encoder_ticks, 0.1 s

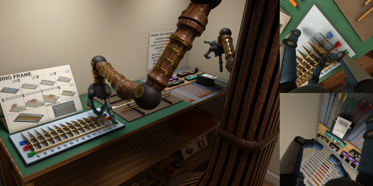R joints 45 -2 -4 125 0 -83 -110, 519 -622 1008, 49 -42 -77, 42 88 -22, 37, tips 0 -29 163, 146 0 157, 0 28 163, -146 0 158. L joints 91 33 -95 102 33 -98 100, 529 438 838, -1 0 -100, 2 -100 0, 0, tips 0 9 177, 116 0 177, 0 -8 178, -127 0 173. Torso joints 504. Base. Camera -478 1077 1483, 67 -62 -40, -66 -75 5
2558,2030,2008,3468,2051,1103,794,37,0,-29,163,146,0,157,0,28,163,-146,0,158,3089,2420,968,3208,2420,938,3188,0,0,9,177,116,0,177,0,-8,178,-127,0,173,504,0,0,2048

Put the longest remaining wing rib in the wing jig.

2558,2030,2008,3468,2051,1103,794,37,0,-29,163,146,0,157,0,28,163,-146,0,158,3088,2418,967,3208,2419,938,3189,0,0,-20,155,117,0,177,0,33,141,-130,0,170,504,0,0,2048
